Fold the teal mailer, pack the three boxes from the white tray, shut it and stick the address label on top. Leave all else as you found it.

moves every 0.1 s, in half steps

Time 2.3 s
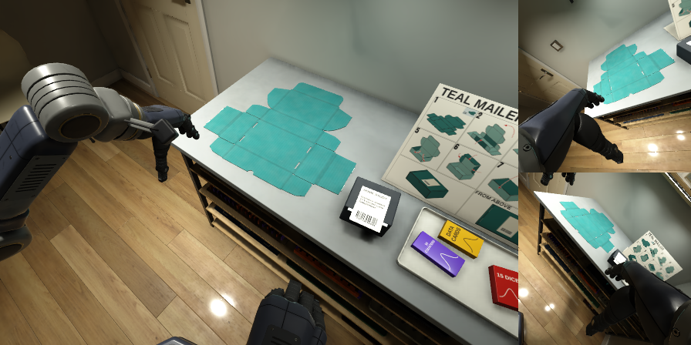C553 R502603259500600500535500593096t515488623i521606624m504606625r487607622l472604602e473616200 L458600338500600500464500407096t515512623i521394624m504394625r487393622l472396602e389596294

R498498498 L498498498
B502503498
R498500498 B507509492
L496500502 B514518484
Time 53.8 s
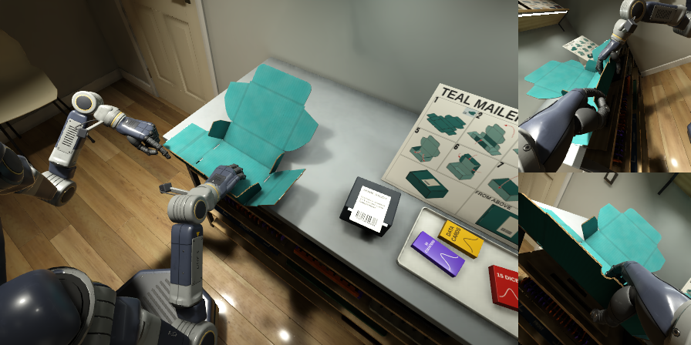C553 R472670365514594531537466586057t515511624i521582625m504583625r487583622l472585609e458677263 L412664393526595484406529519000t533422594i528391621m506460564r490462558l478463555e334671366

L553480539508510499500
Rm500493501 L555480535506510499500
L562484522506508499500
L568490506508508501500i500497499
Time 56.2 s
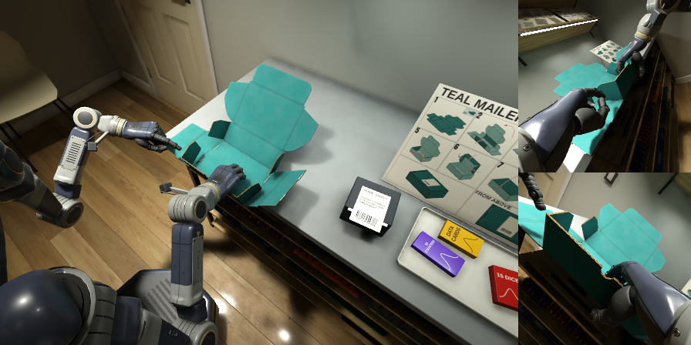C553 R472670365514594531537466586056t515512624i521582625m504583625r487583622l472585609e458677263 L418664395548587494412548499000t533422594i529390621m506460564r490462558l478463555e341679349

L498502496500498500500e495500493
L489522487497490494500e517512441
L478542476493480487500
Rt499500500 L475548468491476485500
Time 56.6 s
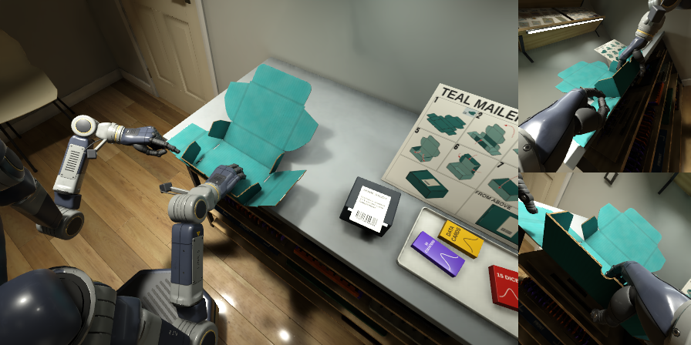C553 R472670365514594531537466586057t515511624i521582625m504583625r487583622l472585609e458677263 L416669393553585495415552490000t533422594i529390621m506460564r490462558l478463555e348681336

Rm500490500 L483560470488478477500
L492578477489482467500
Rm500490500 L507584489491488463500
L520576504493494463500e522488478
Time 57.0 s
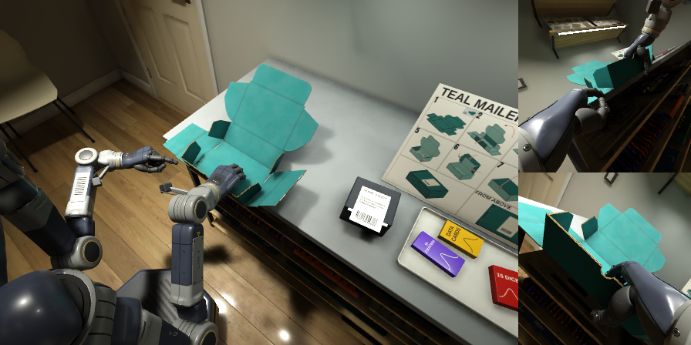C553 R472670365514594531537466586057t515511624i521582625m504583625r487583622l472585609e459677263 L415683388572570498432569475000t533422594i529390621m506460564r490462558l478463555e372676313

Rt501500500 L532546521496500476500e471508511
Rm500489500 L539508536501504494500e447520533
L525470532505506507500
L504444520511508513500
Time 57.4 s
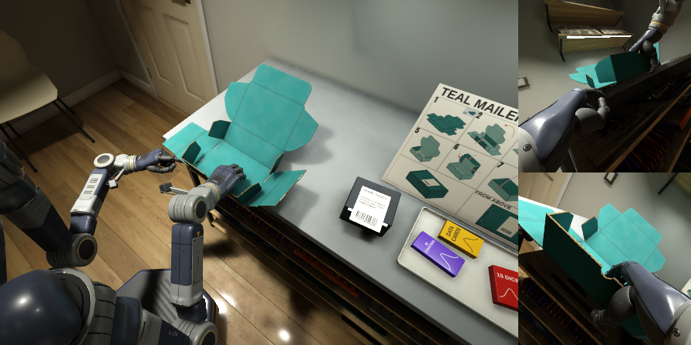C553 R472670365514594531537466586057t515511624i521582625m504583625r487583622l472585609e458676263 L422686394577563496438575476000t533422594i529391622m506460564r490462558l478463555e364679318

L501432508513510515500
Rm501490500 L510432499513510515500i500498499
Rt500501500 L523440492515510513500i500497499
L533448487515512513500
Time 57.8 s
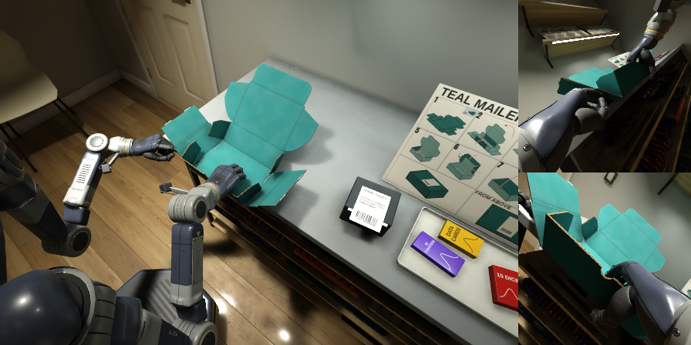C553 R472670365514594531537466586056t515511624i521582625m504583626r487583622l472585609e458676263 L424673395569572497428569489000t533422594i528394623m506460564r490462558l478463555e354681327

L535464485511510511500i500495498
L533478485509506509500i501493498
L531488487507506507500i501493497
Rt499500500 L529492489507506507500i502492497
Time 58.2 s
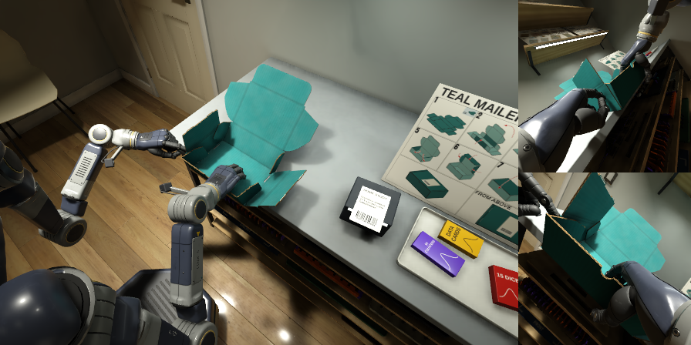C553 R472670365514594531537466586056t515512624i521582625m504583626r487583622l472585609e458676263 L431668393563577499423563498000t533422594i527395623m506460564r490462558l478463555e348681336

Rm501490499 L523496490i503492497
L511500493i504489496
L490508499498498498500
L469514507495496493500i505489496
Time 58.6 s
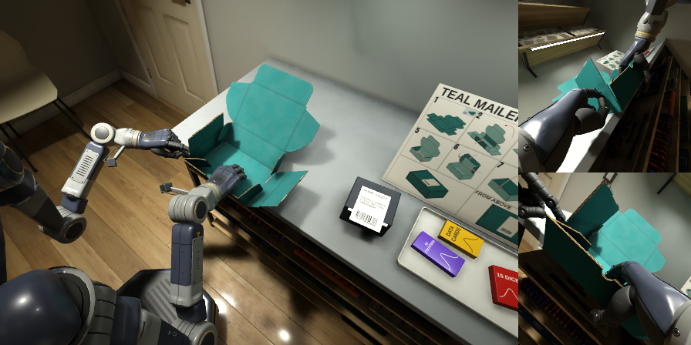C553 R472670365515594531538466586056t515511624i521582625m504582625r487583622l472585609e458677263 L432667392563578499422563499000t533422594i527391622m506460564r490462558l478463555e348681337

L459520514493494491500i505492496
L456528516493492491500i503496498
R496514500483500509500 L457530512493494491500i502498499
R498508502471500515500t500500501 L457524510495498493500i501498499
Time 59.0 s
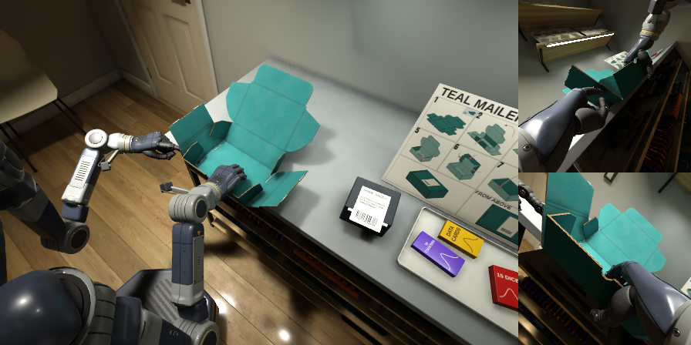C553 R472670365514594530538467586056t515511624i521582625m504583625r487583622l472585609e461675265 L424672395568574499427568492000t533422594i531383618m506460564r490462558l478463555e354681328

R498506504462500519500 L443504507502508502500i499504502
R497506506460500519500t501500500e575446565 L426480501507520511500i498507503
R498506504460500519500 L416466499509528513500i497507503
R498506504462500517500t501502499i500498500m500496500r500494500l500495500 L418464499511528513500e432492568
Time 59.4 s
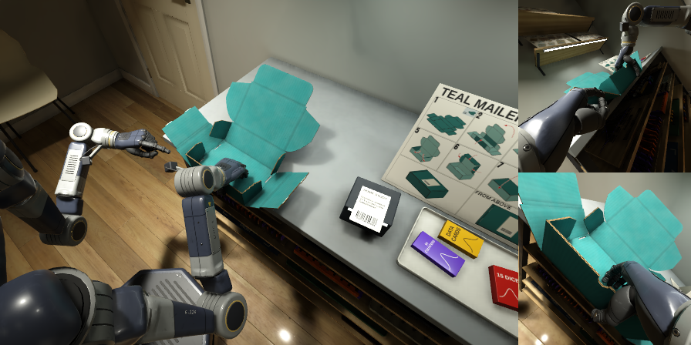C553 R473667366503600506541493591055t515511625i521582625m504580625r487583622l472585609e477664278 L408670396565576493424565503000t533422594i530388621m506460564r490462558l478463555e348681336

R498510502473498514500t500506499i500496500m500499500l500494500 L446476499507518509500
Rm500503500r500495500 L480492498502508504500
Rt500508500i501494501m500500501r500495500l500495500 L498498498
R496516496492500503500t500505500
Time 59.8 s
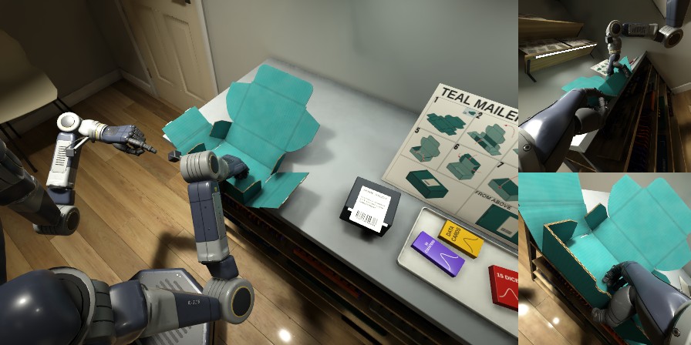C553 R473667366499600498540503591052t516513624i520582625m504578625r487577622l472579609e479661283 L401667395561579491422562512000t533422594i529390621m506460564r490462558l478463555e342680342

Rt500504500i501495500m500500501
Rt499502500i501496500
hold
Rt500502500
Rt500502500i501497500 L500500502
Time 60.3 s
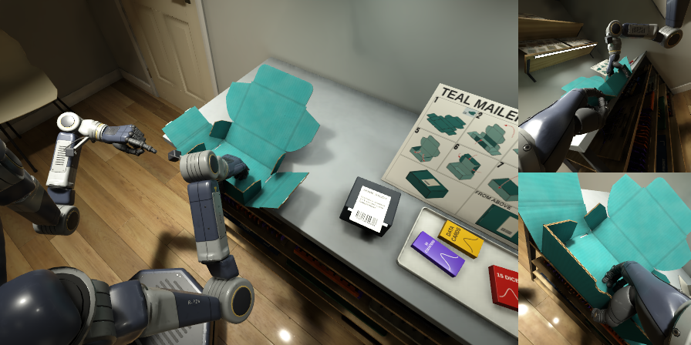C553 R473667366499600497541503591052t515512624i520581625m504578625r487574622l472576609e479661283 L401667395561579491422562512000t533422594i529390621m506460564r490462558l478463555e341680342

Rt500501500
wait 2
Lt500501501
Lt499512513i498501501m500501508r500501503
Lt495536527i496503502m499494534r500503520l501504509
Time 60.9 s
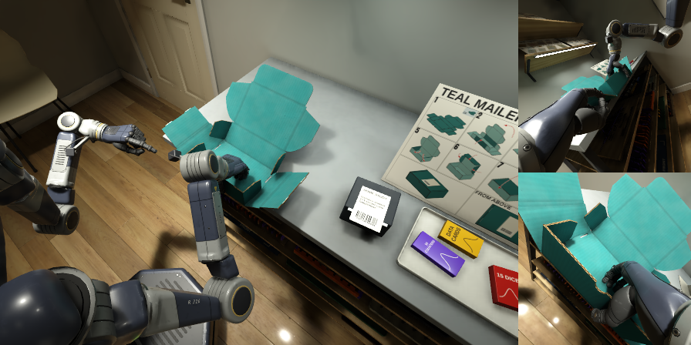C553 R473667366499600497541503591053t516511624i520581625m505578625r487574622l472576609e480661283 L401667396561579491422562512000t533424597i528390621m506460566r490463559l478463555e341680342

Lt490562530i494504503m499469555r498481554l500498535
Lt487568518i494504502m499436549r496444559l496468552
Lt487552504m499441526r497430539l491436539
Lt491534496r499449510l493440514
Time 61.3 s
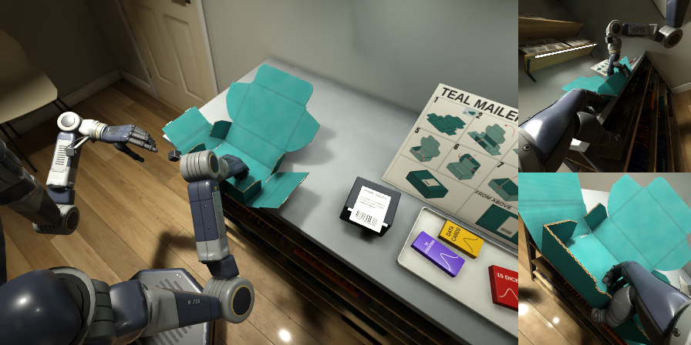C553 R473667366499600497541503591053t516511624i520581625m505578625r487574622l472576609e480661283 L401667396561579491422562512079t520495627i521394624m504407626r487416623l473435609e341680342

Lm500487499r501480499l499467497
Lm500495500r501493499l501489495
Lr500496499l501493496
Rm499501500 Ll500493496
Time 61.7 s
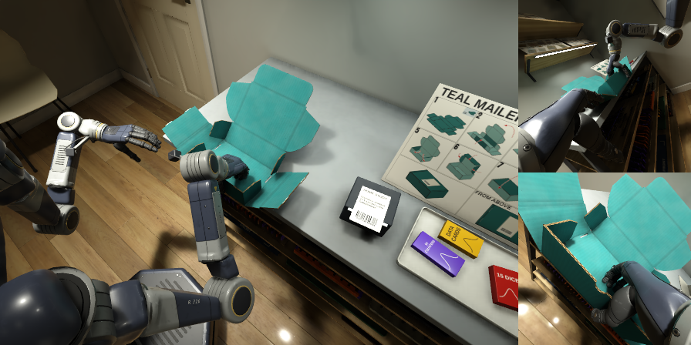C553 R473667366499600497541503591053t516511624i520581625m505578625r487574622l472576609e480661283 L401667396561579491422562512096t515512623i521395624m504393625r488394622l472400604e341680342

Ll500496498
hold
hold
hold
hold
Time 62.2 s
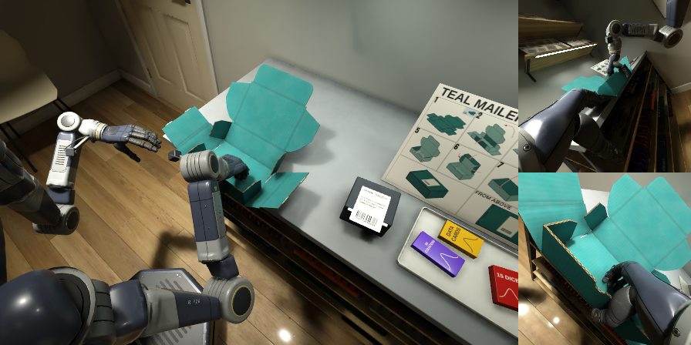C553 R473667366498600497541503591053t516511624i520581625m504578625r487574622l472576609e479661283 L401667396561579491422562512096t515512623i521395624m504393625r487393621l472396602e341680342

hold
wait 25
L503472534506514499500t500490501i500510501m500505500r500506500l500503502e462480569
L506444573510530497500t500483501i500517501m500512500r500513500l500509505e434452639
L524440592512538497500i500515501m500512500r500512500e449426666
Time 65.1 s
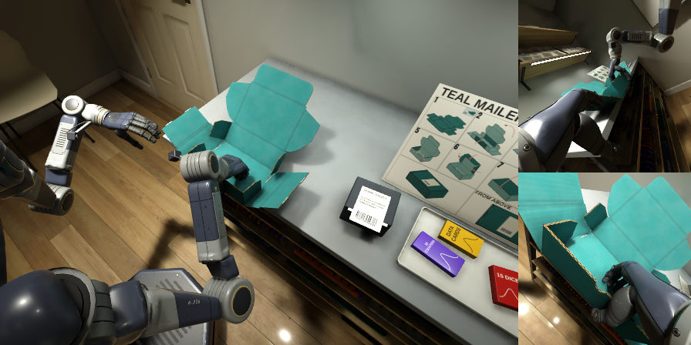C553 R473667366499600497541503591053t516512624i520581625m504578624r487574622l472576609e480661283 L402659406560579486426562526080t515500624i521408625m504401625r487402621l472402605e334675357

L550452599516542495500t500487500i500513500m500512500r500512500l500509504e490410664
L577470585516540495500t500493500i500506500m500512500r500512500l501509503e530410641
L593490560514534495500t500497500i500501500m500507500r500506500l501508502e557424605
L588490522510522497500t500486499i500506500m500502500r500505500l500506501
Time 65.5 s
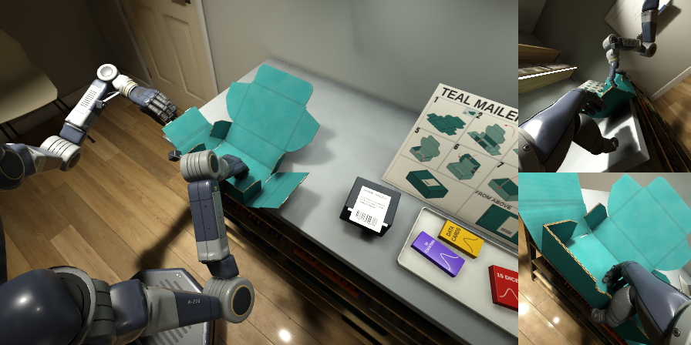C553 R473667367498600497541503591053t516511624i520581624m504578624r487574622l472576609e479661283 L418654422557579477439559552062t515491624i521415625m504414625r488414621l473413609e338656388

L570478482t500498500i500502500m500503500
L554468461t500490500i500506500m500504500
L552468454500500500500t500505500i500498500r500501500
L554468455t500504500
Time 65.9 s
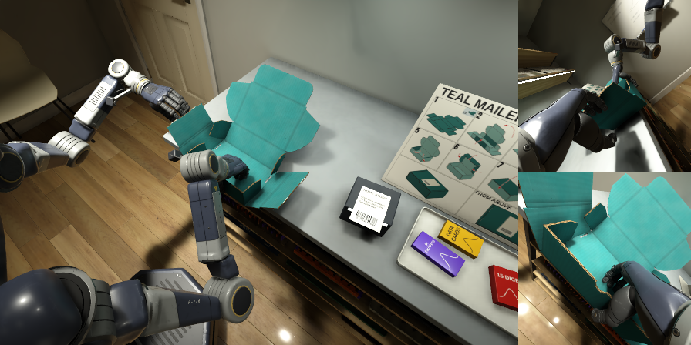C553 R473667366498600497541503591053t516511624i520581625m504578624r487574622l472576609e479661283 L431647414557579477440559554052t515485624i521419625m504417625r488416621l472414609e344654391

R494516495490500503500 L556474453
L554480453
L552486456502500500500
R497516494 L548494460m500499500
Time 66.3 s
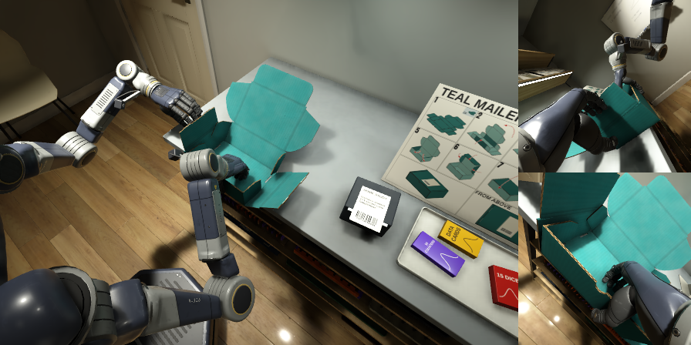C553 R473667366498600496541504591053t515511624i520581624m504578625r487574622l472576609e480660284 L443643405556580477440558555056t515489624i521417625m504418625r488416621l472414609e350655391

L544498462502500502500
L539508465
L537520469
L530536475i501497500
